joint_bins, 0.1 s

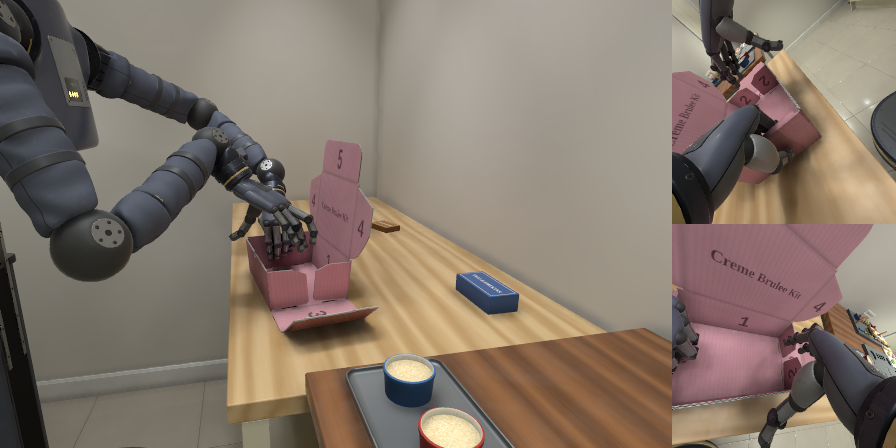R joints 25 18 -52 115 -6 -104 70, 468 -82 111, 3 -1 -100, 93 -36 3, 96, tips 15 -37 106, 21 106 124, 4 127 111, -13 106 121, -28 103 103. L joints 65 39 -101 87 -63 34 113, 473 79 36, 0 -13 -99, -2 99 -13, 4, tips 16 -35 123, 21 -55 126, 4 -54 125, -13 -54 121, -28 -52 109. Torso joints 816. Base. Camera 410 -903 357, 21 95 -25, 98 -22 0

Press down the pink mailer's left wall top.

128 131 126 133 128 131 124 255 128 128 128 128 127 128 128 128 128 128 128 128 128 128 128 128 128 128 128 128 128 127 0 128 129 128 128 127 128 128 128 128 128 128 128 128 128 128 128 128 128 128
